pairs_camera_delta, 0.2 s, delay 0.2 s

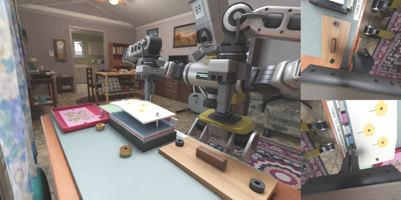R -7 -11 616, -7 99 10, -79 1 -61, 4. L 193 19 403, -2 97 24, 79 -13 60, 12. Base. Camera 255, 2 -97 -24

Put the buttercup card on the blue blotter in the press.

R: position x=-1 y=+14 z=+4 rotation rx=-0.4 ry=+0.2 rz=-0.7 grip=-4 | L: position x=+0 y=+0 z=+0 rotation rx=+0.1 ry=+0.0 rz=-0.1 | base forward=+0 left=+0 turn_left=+0.0
